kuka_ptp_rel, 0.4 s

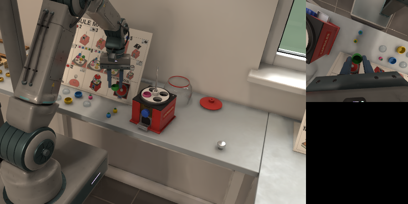R joints -85 26 9 102 -7 56 -17, 52 482 101, 4 -7 -100, -91 -42 0, 30. Torso joints 395. Base. Camera 535 -426 718, -28 78 -56, 92 38 7

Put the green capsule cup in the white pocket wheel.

PTP_REL {A1 3.37, A2 1.66, A3 -8.63, A4 -14.04, A5 6.14, A6 12.48, A7 16.07}
GRIP(25.2)
